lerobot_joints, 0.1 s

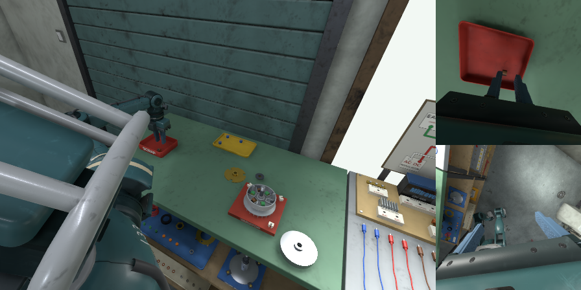R joints -15 133 38 94 -46 101 -151, 384 -318 321, 0 0 -100, 0 -100 0, 110. L joints 82 129 -84 90 95 -87 13, 103 690 68, 3 3 -100, 78 -63 0, 26. Torso joints 333. Base. Camera 202 -155 633, 17 80 -58, 98 -18 4
{"right_j1.pos": -14.8, "right_j2.pos": 133.3, "right_j3.pos": 38.4, "right_j4.pos": 94.0, "right_j5.pos": -46.4, "right_j6.pos": 101.0, "right_j7.pos": -150.9, "right_grip.pos": 100, "left_j1.pos": 81.9, "left_j2.pos": 128.8, "left_j3.pos": -84.0, "left_j4.pos": 90.4, "left_j5.pos": 94.6, "left_j6.pos": -87.2, "left_j7.pos": 13.0, "left_grip.pos": 24, "t1.pos": 333.4, "forward.pos": 0.0, "left.pos": 0.0, "turn_left.pos": 0.0}

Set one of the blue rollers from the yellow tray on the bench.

{"right_j1.pos": -14.8, "right_j2.pos": 133.2, "right_j3.pos": 38.4, "right_j4.pos": 94.1, "right_j5.pos": -46.4, "right_j6.pos": 101.0, "right_j7.pos": -150.9, "right_grip.pos": 100, "left_j1.pos": 82.3, "left_j2.pos": 123.9, "left_j3.pos": -81.7, "left_j4.pos": 90.2, "left_j5.pos": 91.8, "left_j6.pos": -84.5, "left_j7.pos": 18.4, "left_grip.pos": 26, "t1.pos": 333.9, "forward.pos": -0.1, "left.pos": -0.1, "turn_left.pos": 0.0}
